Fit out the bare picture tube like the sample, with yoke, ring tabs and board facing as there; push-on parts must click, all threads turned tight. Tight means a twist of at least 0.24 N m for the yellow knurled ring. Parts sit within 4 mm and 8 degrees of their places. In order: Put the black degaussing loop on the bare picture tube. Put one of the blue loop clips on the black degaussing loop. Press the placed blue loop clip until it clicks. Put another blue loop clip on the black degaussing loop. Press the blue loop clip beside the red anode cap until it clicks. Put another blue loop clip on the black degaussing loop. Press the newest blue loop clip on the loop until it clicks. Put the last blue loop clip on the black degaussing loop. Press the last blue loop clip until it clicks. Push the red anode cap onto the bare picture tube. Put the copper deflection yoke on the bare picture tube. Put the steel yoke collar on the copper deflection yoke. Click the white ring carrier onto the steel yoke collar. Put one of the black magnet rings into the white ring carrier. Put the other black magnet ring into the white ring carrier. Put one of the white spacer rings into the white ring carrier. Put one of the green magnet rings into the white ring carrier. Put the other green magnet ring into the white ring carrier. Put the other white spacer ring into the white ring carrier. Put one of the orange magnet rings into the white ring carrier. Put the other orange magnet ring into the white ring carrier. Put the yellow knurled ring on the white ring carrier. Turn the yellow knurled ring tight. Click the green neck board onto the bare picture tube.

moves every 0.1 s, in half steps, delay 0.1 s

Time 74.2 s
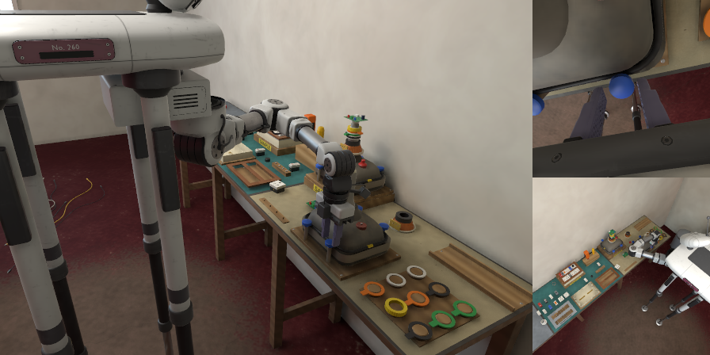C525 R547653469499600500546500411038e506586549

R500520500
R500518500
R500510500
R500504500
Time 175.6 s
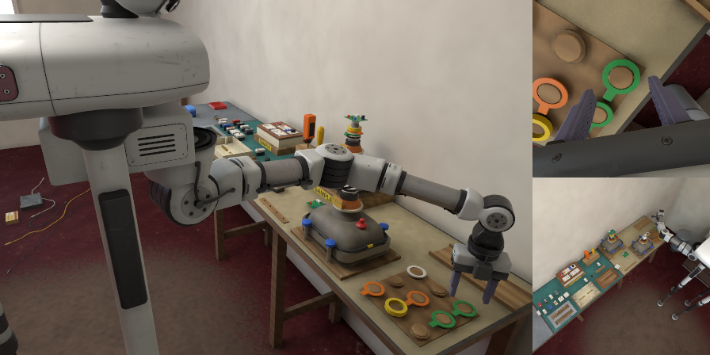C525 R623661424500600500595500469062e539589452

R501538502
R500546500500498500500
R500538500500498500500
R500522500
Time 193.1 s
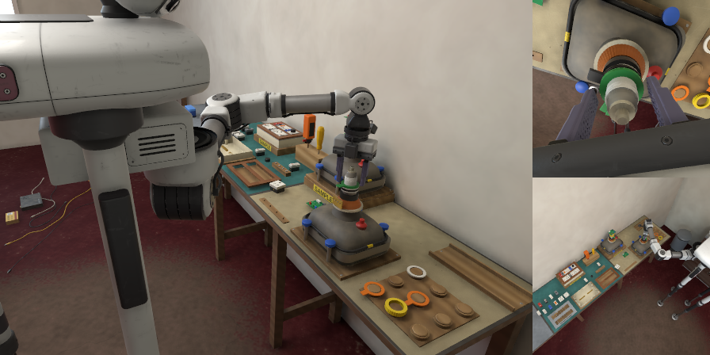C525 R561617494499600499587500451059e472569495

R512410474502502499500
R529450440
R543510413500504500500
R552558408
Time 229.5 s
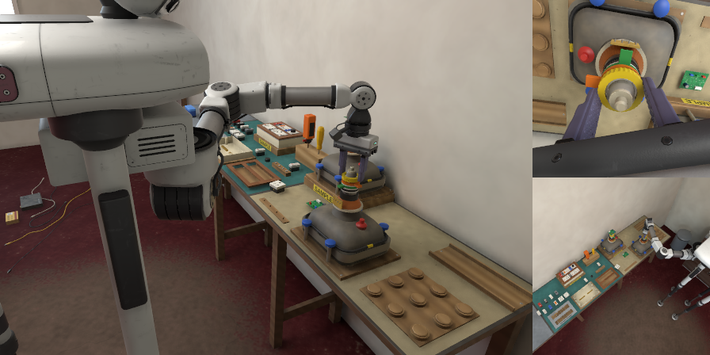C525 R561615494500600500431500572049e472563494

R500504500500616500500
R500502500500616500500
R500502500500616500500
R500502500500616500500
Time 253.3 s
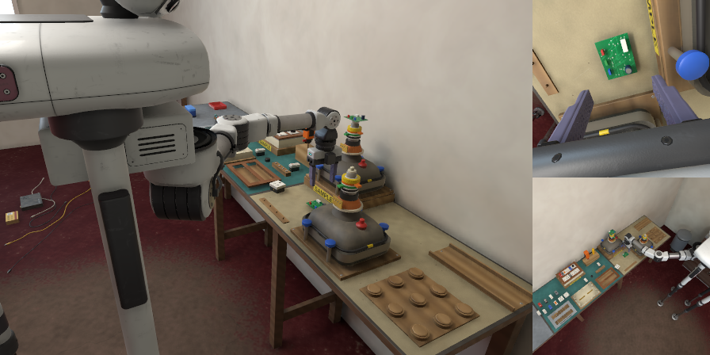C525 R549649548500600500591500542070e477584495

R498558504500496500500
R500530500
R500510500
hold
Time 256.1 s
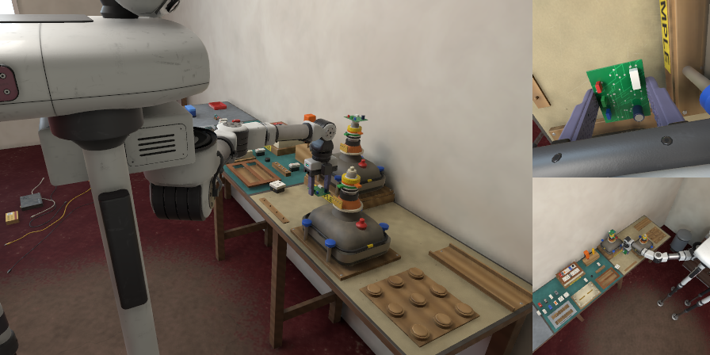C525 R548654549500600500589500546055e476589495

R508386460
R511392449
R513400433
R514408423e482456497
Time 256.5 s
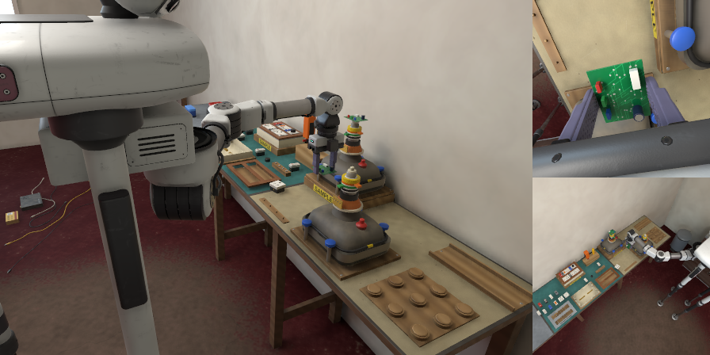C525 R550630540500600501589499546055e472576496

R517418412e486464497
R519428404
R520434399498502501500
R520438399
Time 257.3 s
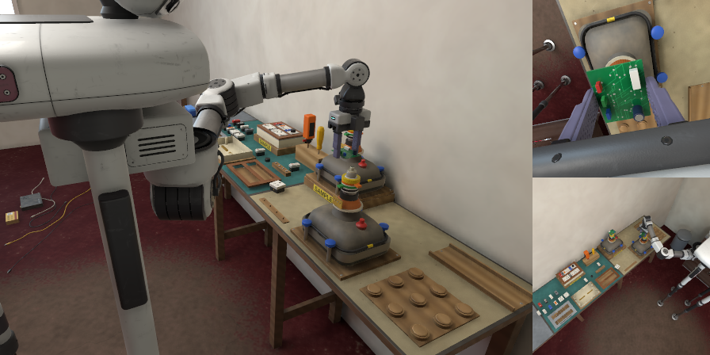C525 R558601502500600501589499545055e469560493

R506496480
hold
hold
hold
hold
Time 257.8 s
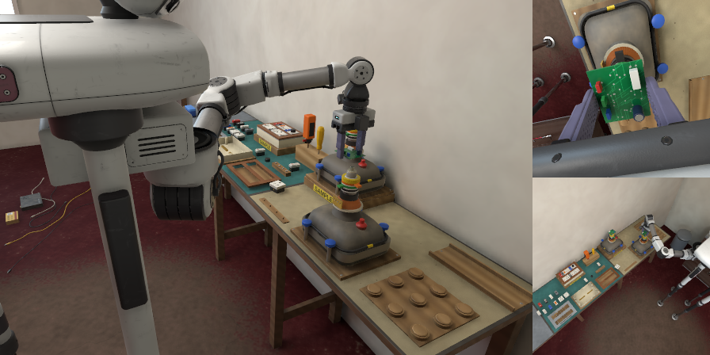C525 R559600498500600500589500545055e471559493

hold
R499502503
hold
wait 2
R508506483497500499500
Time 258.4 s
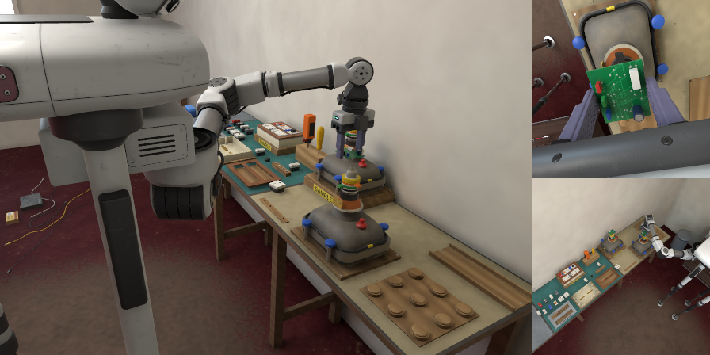C525 R559601498500600500589500545055e470559493

R516514469
R512520474497502499500
R504518491
R500518500
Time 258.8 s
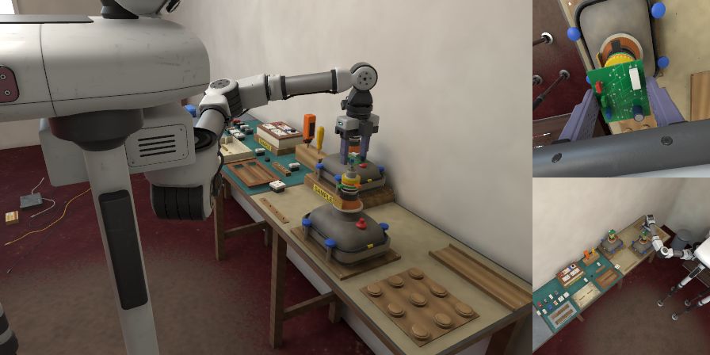C525 R561604494501600498589500545055e472560493

R500520500
R500522500
R500520500
R500512500
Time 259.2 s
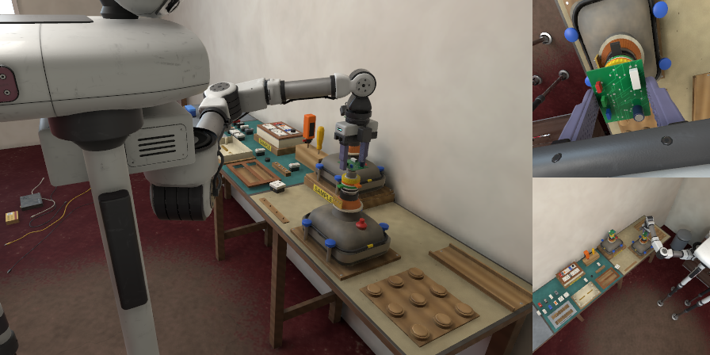C525 R561608494501600498589500545055e472562494

hold
hold
R500514500
R500520500
R500528500
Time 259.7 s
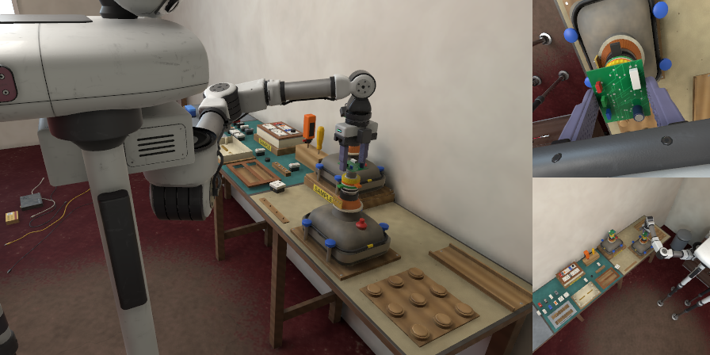C525 R561608494501600499589499545055e472563494

R500534500
hold
R500536500
hold
R500534500
R500524500
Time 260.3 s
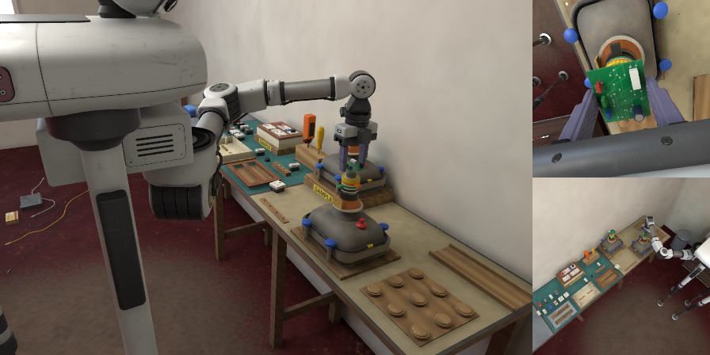C525 R561608494501600499589499545055e472563494

R500512500
R500502500
R500494500
R500492500
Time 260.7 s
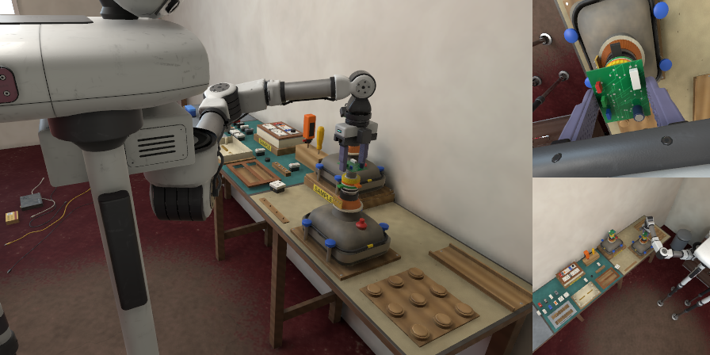C525 R561608494501600499589500545055e472563494

hold
hold
R500496500497500499510
R500500500
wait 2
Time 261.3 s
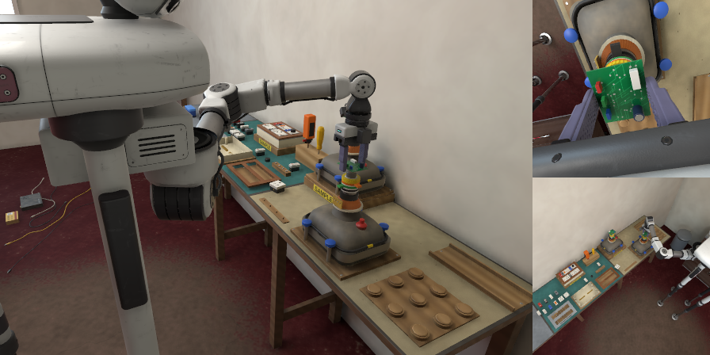C525 R561608494501600499589500545059e471563494

R500502500500500500500
hold
hold
hold
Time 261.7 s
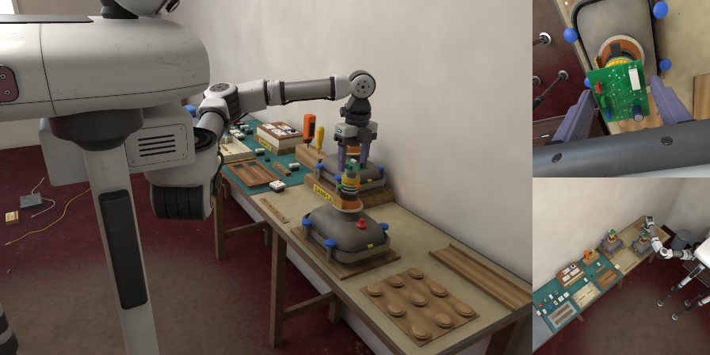C525 R561608494501600499589500545065e471563494

R500480500
R496458498500500500540
R483440492500500500540
R464434482500500500540
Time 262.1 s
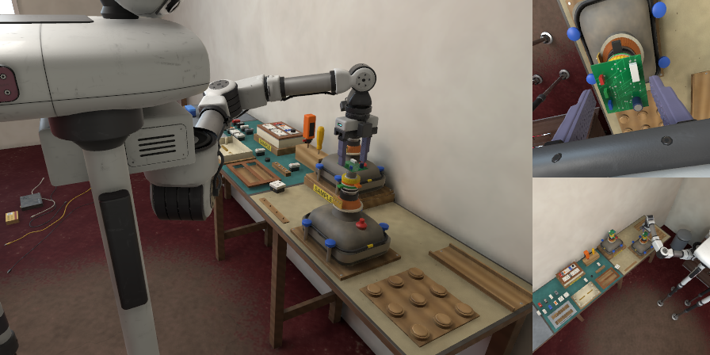C525 R561603494501600498589500545065e472561493

R435450469500500500540
R413474457500500500534
R400490451
R400494451
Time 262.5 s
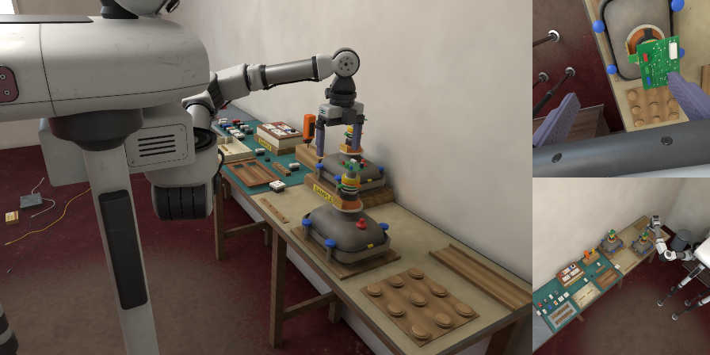C525 R546593486502600499589499545105e460556492

R406496454
R417496459
R437498470
R457498479
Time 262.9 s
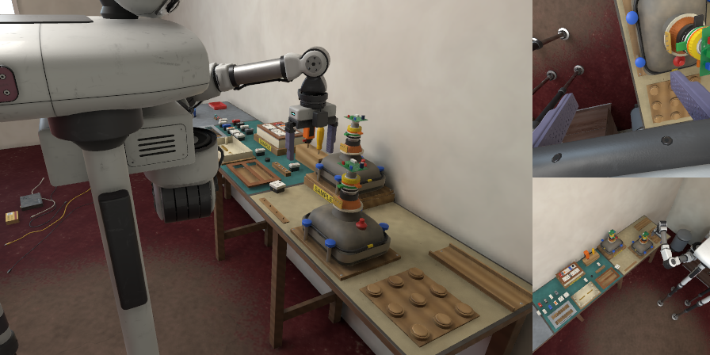C525 R527592477502600499589499545110e441556490

R479500489
R492500495
hold
hold
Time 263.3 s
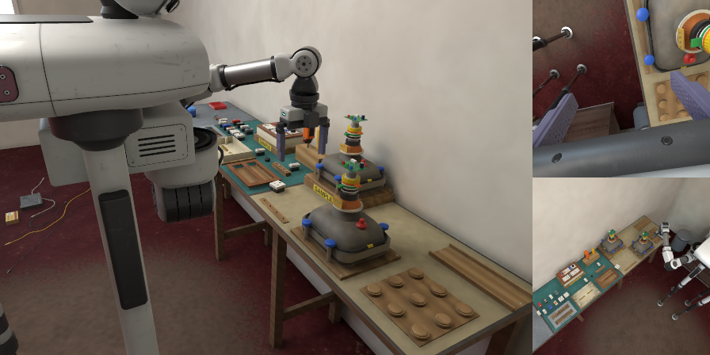C525 R523592475501600498589499545110e436556489

hold
hold
hold
hold
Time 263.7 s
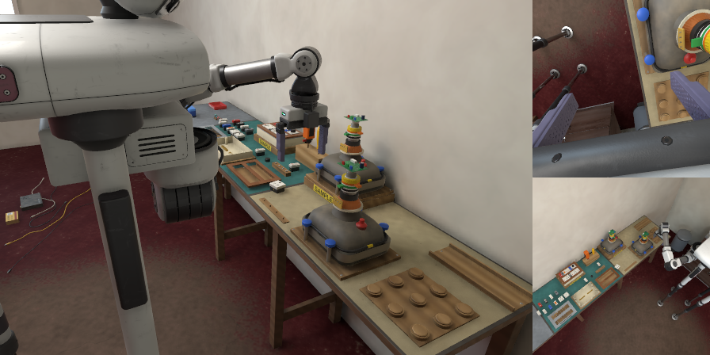C525 R523592475501600498589500545110e436557489

hold
hold
hold
hold
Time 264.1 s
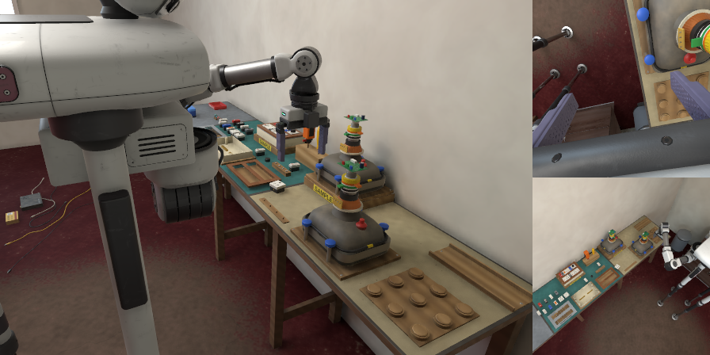C525 R523592475501600498589500545110e436557489

done
